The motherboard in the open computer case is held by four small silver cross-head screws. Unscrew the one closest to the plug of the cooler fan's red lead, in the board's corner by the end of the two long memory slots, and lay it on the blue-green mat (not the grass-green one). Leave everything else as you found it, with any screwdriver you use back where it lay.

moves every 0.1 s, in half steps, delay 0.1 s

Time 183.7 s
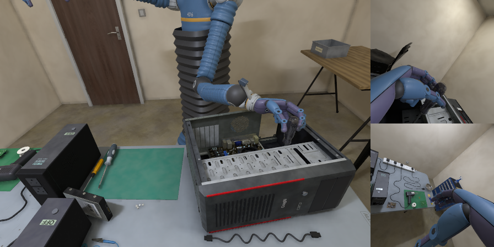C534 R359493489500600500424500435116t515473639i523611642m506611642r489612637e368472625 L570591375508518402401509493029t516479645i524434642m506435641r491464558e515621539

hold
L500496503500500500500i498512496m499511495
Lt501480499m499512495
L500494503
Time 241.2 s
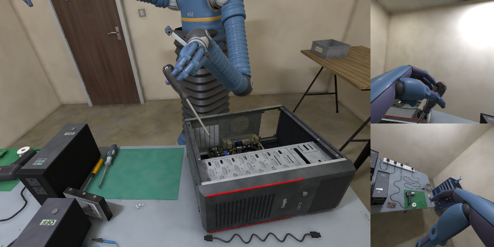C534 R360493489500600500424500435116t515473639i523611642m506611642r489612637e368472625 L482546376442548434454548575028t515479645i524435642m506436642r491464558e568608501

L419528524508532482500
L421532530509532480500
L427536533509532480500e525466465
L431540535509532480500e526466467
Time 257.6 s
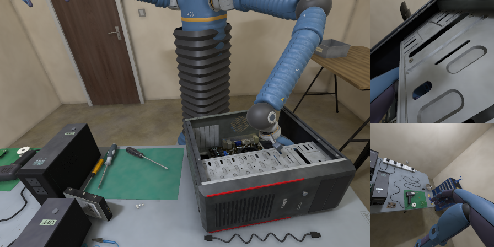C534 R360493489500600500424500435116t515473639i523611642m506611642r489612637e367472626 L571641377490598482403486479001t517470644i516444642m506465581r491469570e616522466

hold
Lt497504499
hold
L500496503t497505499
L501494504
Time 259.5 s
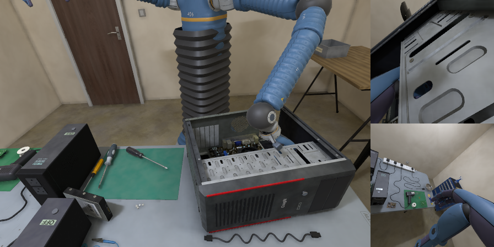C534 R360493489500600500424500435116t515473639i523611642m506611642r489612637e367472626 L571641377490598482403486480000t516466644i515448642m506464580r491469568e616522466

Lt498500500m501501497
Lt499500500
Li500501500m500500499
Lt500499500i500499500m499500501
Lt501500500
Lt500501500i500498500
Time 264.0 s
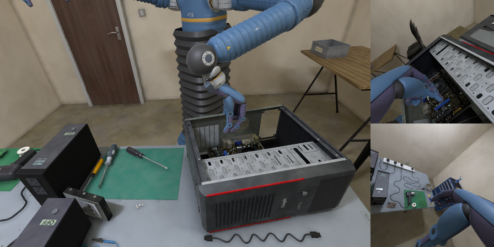C534 R359493490500600500424500435116t515473639i523611642m506611642r489612637e368472626 L520594384488598483402486489000t516468644i516447642m506465580r491469568e598514459

L390486488499510499500e396500477
L390490488497510500500e393506480
L391498490499510501500e392510484
L394510490499510501500e390516488
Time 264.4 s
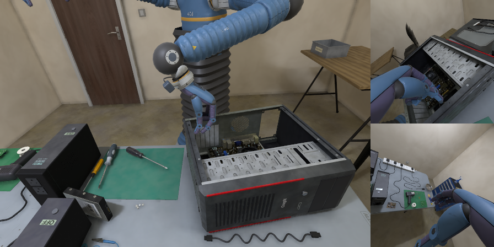C534 R359493489500600500424500435116t515473639i523611642m506611642r489612637e367472626 L496592381487598484401486497000t516468644i516447642m506465580r491469568e577514455

L396520488499512501500e386520492
L406544490500512500500e390530499
L418562492500510500500e395536505
L434580494497510500500
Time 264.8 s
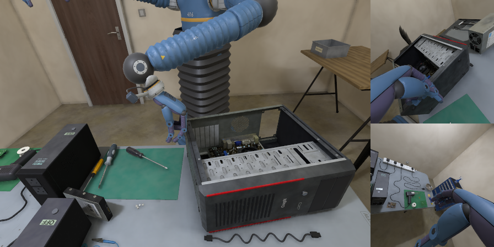C534 R359493489500600500424500435116t515473639i523611642m506611642r489612637e368472626 L475600378486598486401486505000t516468644i516447642m506465579r491469568e556519454

L445588494497510500500
L456598497499510501500
L462600497499508501500e423560523
L475602499e424560525
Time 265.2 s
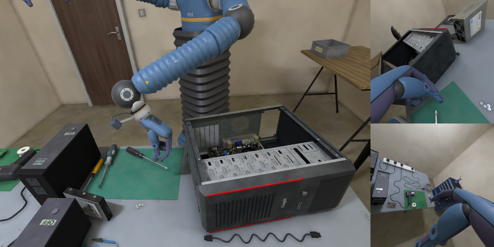C534 R359493489500600500424500435116t515473639i523611642m506611642r489612637e368472626 L463620376485598487402486512000t516468644i516447642m506465579r491469568e541530457

L486600500499502501500e433562528
L499588501
R501496504 L501566504
L501542504497500500500
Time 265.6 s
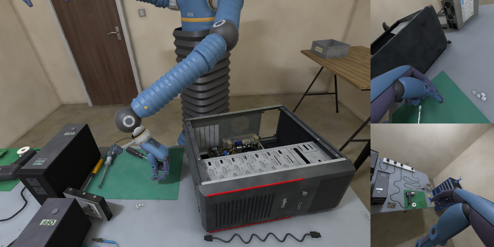C534 R359493489500600500424500435116t515473639i523611642m506611642r489612637e368472626 L460641376484598487402486514000t516468644i516447642m506465579r491469568e532540461

L503522503
L501506504
hold
hold
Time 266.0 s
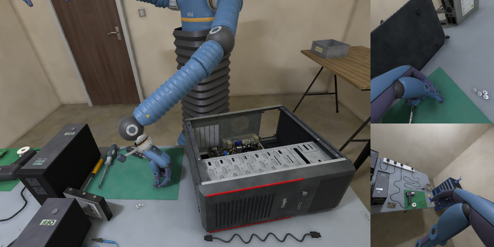C534 R360493490500600500424500435116t515473639i523611642m506611642r489612637e368472626 L460646376484598486402486514000t516468644i516448642m506465579r491469568e530542462

hold
Lt500499500m500500499
L500496503t500499500m500500499
Lt500501500i500499500m500500499
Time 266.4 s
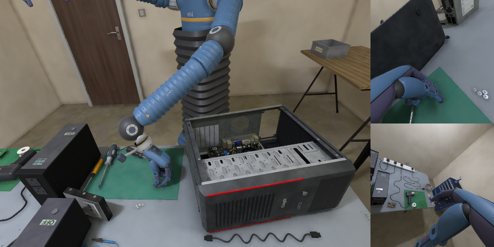C534 R360493489500600500424500435116t515473639i523611642m506611642r489612637e368472626 L460646376485598486402486514000t517468644i516448642m506465580r491469568e530542462

L500494503m500500499
L500488503t499502500i500498500m500500499
L501476504t499502500i500498500
L501458510t499506500i500494500m500501500r500500501
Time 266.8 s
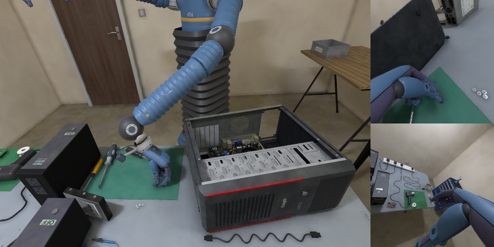C534 R359493489500600500424500435116t515473639i523611642m506611642r489612637e368472626 L460644376484598486402486514000t517469644i516446642m506465580r491469568e531542462

L499442517t498507500i499494500r500500502
L499428520e516466488
L496420523t498505500m500499500r500500502e516460488
L498418524m500499500e516464488
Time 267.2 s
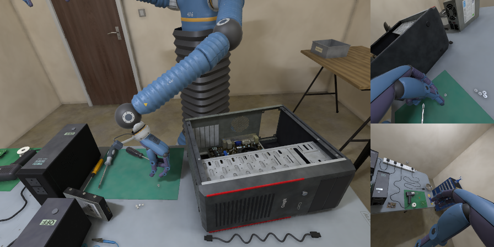C534 R360493489500600500424500435116t515473639i523611642m506611642r489612637e368472626 L460631379484598486402486514006t516474644i515440642m506466580r491469570e539533458

L498424524e513472491
L498450516
Lm500499500
Lt499502499
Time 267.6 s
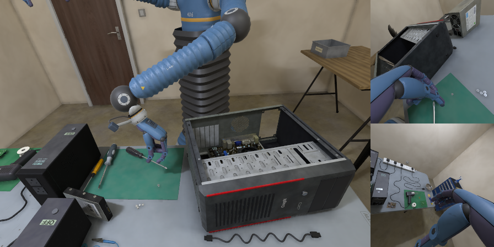C534 R360493489500600500424500435116t515473639i523611642m506611642r489612637e368472626 L459621382484598486402486514007t516476644i515440642m506466581r491469570e543528456

hold
Lm500499500
Lt499503499
Lt499505499i500497501m500500501
Lt499516500i500485503m499499511r500501506
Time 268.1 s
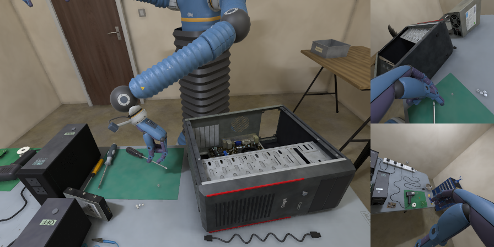C534 R360493489500600500424500435116t515473639i523611642m506611642r489612637e368472626 L459621382484598486402486514006t516474644i515439642m506466581r491469570e543528456

Lt499533499i503469503m498485539r499496531
Lt499542496i503466501m498452557r497470557
Lt500536494i505468498m499428546r497429557
Lt501520496i506479497m501449521r498427533
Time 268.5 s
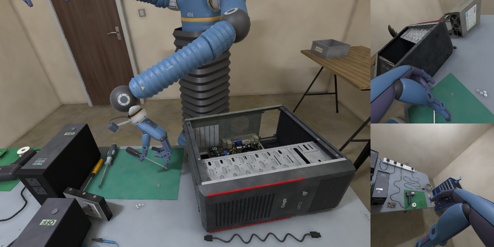C534 R360493489500600500424500435116t515473639i523611642m506611642r489612637e368472626 L459621382484598486402486514089t515515642i518401645m504422640r488439630e543528456

Lt500513496m502474503r501453508
Lt500505499m502488499r501481499
Lt499503499
Li500499500
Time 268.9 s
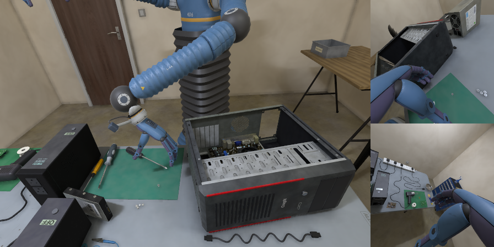C534 R360493489500600500424500435116t515473639i523611642m506611642r489612637e368472626 L459621382484598486402486514116t516526639i523390642m506391643r489389638e543528456

Lt500498501i500500499m500500499r501500500
L503480506500506500500t500495502i500504500m500504500r500504500
L505460509500514497500t500491502i500507500m500508500r500508500
L508432514500522497500t500490501i500510500m500510500r500510500
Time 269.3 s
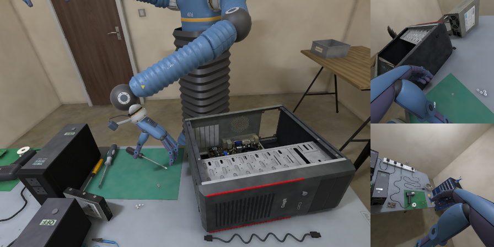C534 R359493489500600500424500435116t515473639i523611642m506611642r489612637e368472626 L460618382485598487403487518112t515521641i523393642m506394642r489393638e545526456

L511412520500530494500t500491503i500510500m500511500r500511500e536456491
L519404523500536494500t500492502i500510500m500510500r500511500e546450490
L526412531502536493500t500489500i500510500m500510500r500511500
L537426534502536493500t500488499i500511500m500510500r500510500
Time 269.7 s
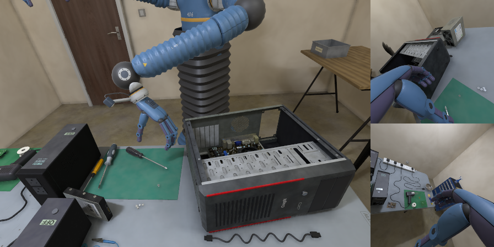C534 R360493490500600500424500435116t515473639i523611642m506611642r489612637e368471626 L463600387486599491409491542086t516509643i523407642m506407642r489407638e558516454

L543444537500536494500t499496499i500505500m500505500r500505500
L550454538500538494500t499497500i500505500m500505500r500505500
L555460541502538493500t500498502m500501500e579478505
L560466543502536493500t501505499i500501500r500501500e576480508
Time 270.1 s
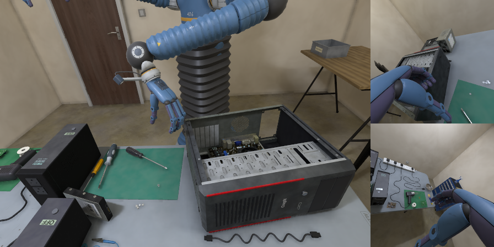C534 R360493489500600500424500435116t515473639i523611642m506611642r489612637e368472626 L474590395489599495424495565073t515503644i523415642m506414642r489414638e576510454

L564474544502536493500t500504498i500502500m500502500r500501500
L567476542500536494500t500502496i500501500m500502500
L571486543500536494500t500497498
L575492542502536493500
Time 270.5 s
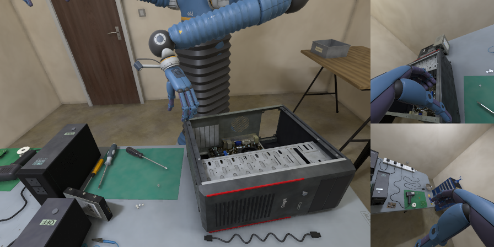C534 R360493489500600500424500435116t515473639i523611642m506611642r489612637e367471626 L488586404493600497444498583075t515506642i523416642m506416642r490415638e596508458

L578496539502536493500t500496501
L579500538500536494500t500494502i500504500m500502500
L579502538500536494500t500484504i499510499m500505499
L578506536502536493500t500500499i500499500m500499500
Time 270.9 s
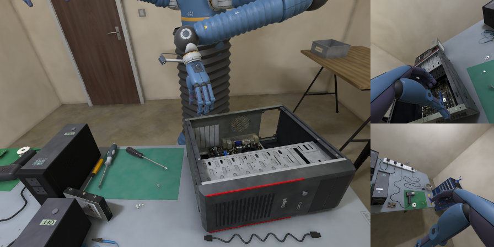C534 R360493489500600500424500435116t515473639i523611642m506611642r489612637e367472626 L505587412497600499468500595064t515499644i523420642m506418642r490415638e618509466

L575512533502536493500t500502499i500497500m500499500
L566528526502526496500t500506498i501494500m500497500
L555546520i500498500m500499500
L539558513
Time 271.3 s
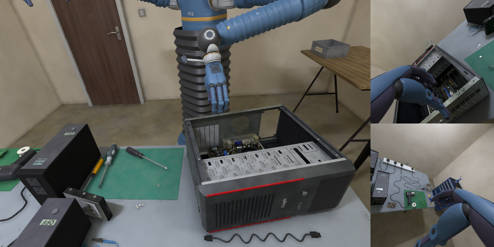C534 R360493490500600500424500435116t515473639i523611642m506611642r489612637e367472626 L519593417500600500486500599069t515501643i523416642m506416642r490415638e632510474

L525558506t500499500i500501500m500501500r500501500
R498498504 L514552503t500496501i500504500m500504500r500504500
R500496506 L507542504t500493501i500508500m500508500r500508500
L503530503t500490501i500510500m500510500r500510500
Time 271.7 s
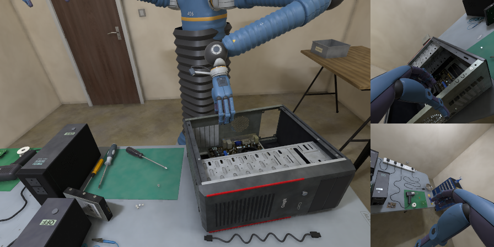C534 R359493489500600501424500435116t515473639i523611642m506611642r489612637e367472626 L523605418500600500486500599062t515497643i523420642m506420642r490419638e633511475

L500522503t500489501i500511500m500511500r500511500
R501496504 L500512503t500496501i500501500m500499500r500504500
Lt500486502i499503499m500499499
Lt501474502i499508497m500502498
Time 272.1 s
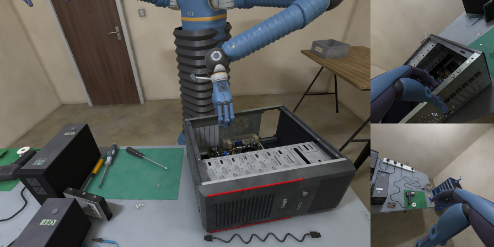C534 R360493490500600500424500435116t515473639i523611642m506611642r489612637e367472626 L523609418500600500486500599050t515491644i523427642m506425642r490428638e632512474

Lt501468501i499513496m500507498
Lt501471500
Lt502470498i499511498m500509499r500503500
R500496503 Lt500511498i501492504m500499502
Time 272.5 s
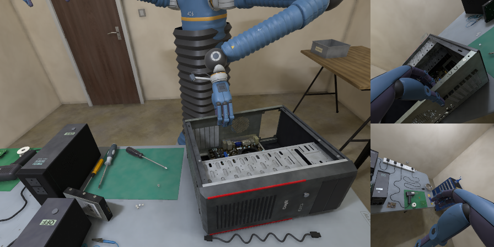C534 R360493490500600500424500435116t515473639i523611642m506611642r489612637e368472625 L523609419500600500486500599019t515472646i522441638m506434640r490428638e632512474

Lt499517497
Lt499520496
Lt500505499i501502501m500502501r500503500
Lm500505500r500505500
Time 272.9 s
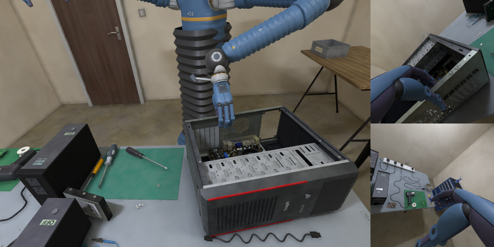C534 R360493489500600501424500435116t515473639i523611642m506611642r489612637e367472626 L524609417500600500486500599040t515487644i523432642m506431642r490431638e632512474

Li500505500m500505500r500505500
R500496506 Li500506500m500505500r500505500
Li500506500m500505500r500505500
Li500506500m500505500r500505500
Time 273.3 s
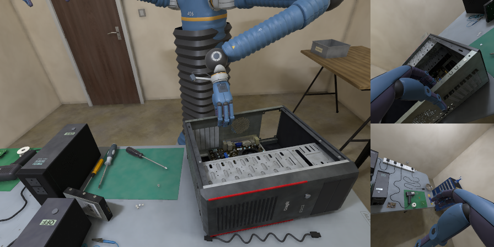C534 R359493490500600500424500435116t515473639i523611642m506611642r489612637e367472626 L523609418500600500486500599032t515487644i523440642m506438642r490437638e632512474

Li500506500m500505500r500505500
Li500506500m500505500r500505500
Li500506500m500505500r500505500
R500496506 Li500506500m500505500r500505500
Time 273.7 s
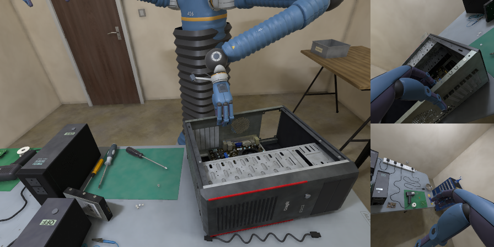C534 R360493489500600500424500435116t515473639i523611642m506611642r489612637e367472626 L523609418500600500486500599025t515487644i523448643m506445642r490444638e632512474

Li500506500m500505500r500505500
Li500506500m500505500r500505500
Lm500505500r500505500
Lm500505500r500505500
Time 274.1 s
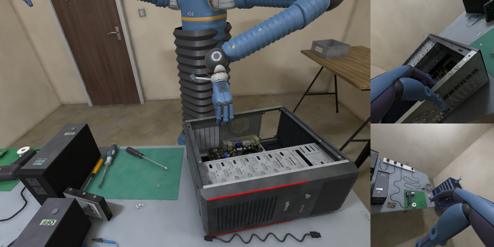C534 R359493490500600500424500435116t515473639i523611642m506611642r489612637e367472626 L523609418500600500486500599019t515487644i523454643m506451642r490450638e632512474

Lt500493501i499504498m500501499r500507500
Lt500482501i497509495m500502497r500506500
Lt501470500i496514492m500505496
Lt502468498i495516491m499506496r501506497
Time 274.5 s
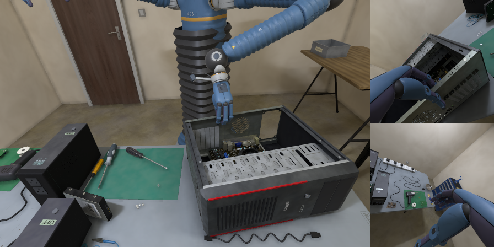C534 R360493489500600500424500435116t515473639i523611642m506611642r489612637e367472626 L523609418500600500486500599007t515478645i523456642m506455640r489456639e632512474

L501494504i495517491r501508496
L503494509501502501500t502471496i492519490m499508497
L505494514
L508496523503504500500t501473497i493521489r501508495
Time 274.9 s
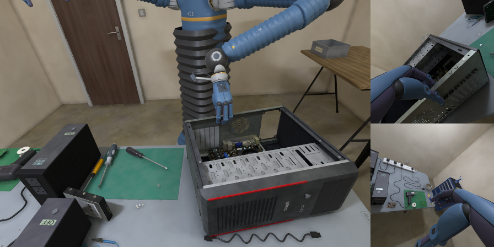C534 R359493489500600500424500435116t515473639i523611642m506611642r489612637e367472626 L524609418500600498487502599004t515475646i524455643m505455640r490455639e633512475

L509496530503504500500
L510496534504504502500
L512496536506504500500
L512496536506504500500
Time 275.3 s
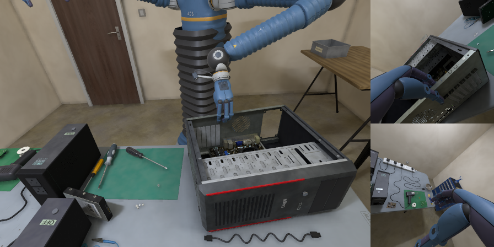C534 R360493489500600500424500435116t515473639i523611642m506611642r489612637e367472626 L526609423500600498491502600001t516471646i525455643m505454641r490455639e636511477

L509496536506504500500
L509496536504504502500
L509496533504504502500
L509498533506504500500i492523487r500508495
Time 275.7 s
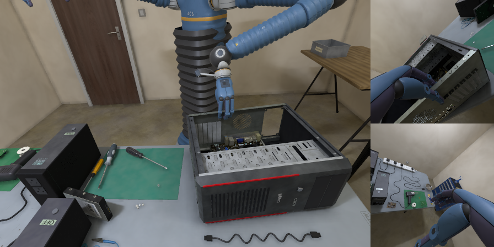C534 R360493489500600500424500435116t515473639i523611642m506611642r489612637e367472626 L527609428500600498494502600001t516471646i525455643m505454641r490454639e639511479

L509498533506504500500
L508496531
L506496524506502500500
Le500506500
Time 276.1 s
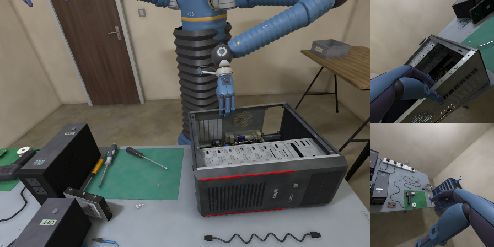C534 R360493490500600500424500435116t515473639i523611642m506611642r489612637e367472626 L529609432500600498497502600001t515471646i523455643m505454641r490454638e642510481

hold
hold
hold
Lt501484498i496515492m500506497r500505498
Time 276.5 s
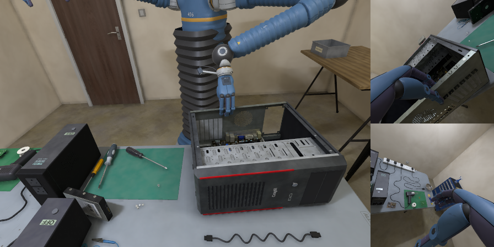C534 R360493490500600500424500435116t515473639i523611642m506611642r489612637e367472626 L529609433500600498497502600001t515471646i523455643m505454641r490454638e642511481

Lt500496500i499504499m500501500r500501500
Lt500499500i500499500m500499500r500499500
Lt500499500
Lt500499500i500499499m500499499r500499499
Lt501500500
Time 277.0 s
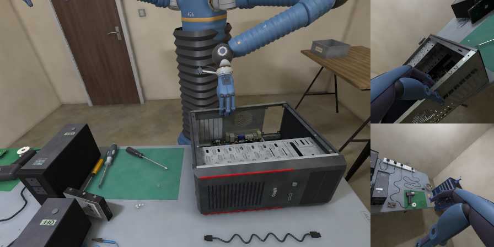C534 R360493490500600500424500435116t515473639i523611642m506611642r489612637e368472626 L529609433500600500497500600006t514474646i523452644m505452642r489452639e642511481

Lt500503500i499497499m500497499r500497499
Lt500510499i500491499m500489500r500490500
Lt500517498i499484499m500483500r501486499
Lt500517498i500481499m501484501r500483500
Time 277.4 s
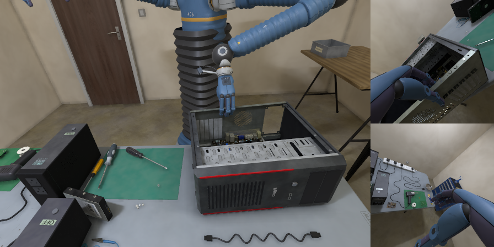C534 R360493490500600500424500435116t515473639i523611642m506611642r489612637e368472626 L529609433500600500497500600020t515480646i523446643m505445641r489445638e642511481

Lt500513498i500485500m501487501r500489499
Lt500506499r500490500
L500492503t500502499
L500478503t500499500
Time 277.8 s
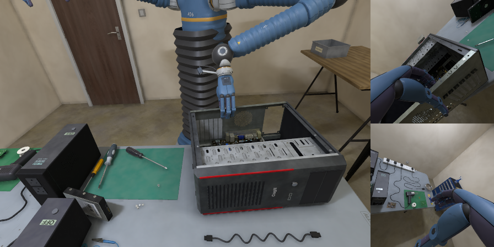C534 R359493490500600500424500435116t515473639i523611642m506611642r489612637e368472626 L529609433500600500497500600052t515495644i523428642m506429642r490429637e642511481

L501460504t500498500
L501440504t500498500
L500424508t500503500i500495500m500495500r500495500
L498416518t500507499i500491500m500491500r500491500
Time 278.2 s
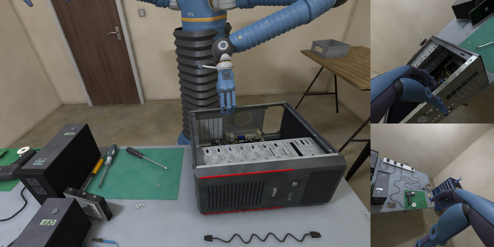C534 R360493489500600500424500435116t515473639i523611642m506611642r489612637e368472626 L529600433500600500497500600050t515493644i523428642m506428642r490427637e645510484

L496416531t500510498i500489500m500489500r500489500
L494416544t500511498i500489500m500489500r500489500
L493416551t500511500i500489500m500489500r500489500
L493416554t500511500i500489500m500489500r500489500
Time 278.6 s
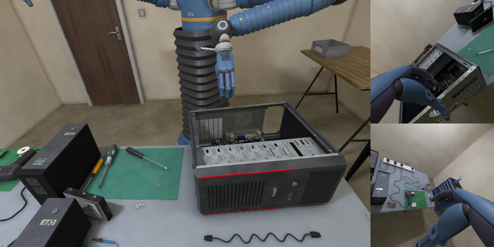C534 R359493490500600500424500435116t515473639i523611642m506611642r489612637e368472626 L528582440500600500497500600075t515505642i523414642m506415642r490414637e649508487

L493420551t501505501i500489500m500489500r500489500
L494436544t500512498i500490500m500489500r500489500
L496456531t500512497i500490500m500489500r500489500
L498476516t500513496i500490500m500489500r500490500
